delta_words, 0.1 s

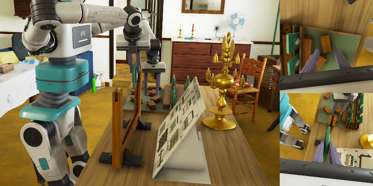R -14 265 1222, 6 86 50, 100 -4 -6, 17. L 74 457 1518, 0 100 0, -98 0 -19, 52. Base. Camera 546, 1 29 96, 100 -3 0

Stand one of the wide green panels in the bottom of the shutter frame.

R down 54 tipaway 1 cw 2 tipleft 1 close 17 L right 0 tipaway 0 B500500500
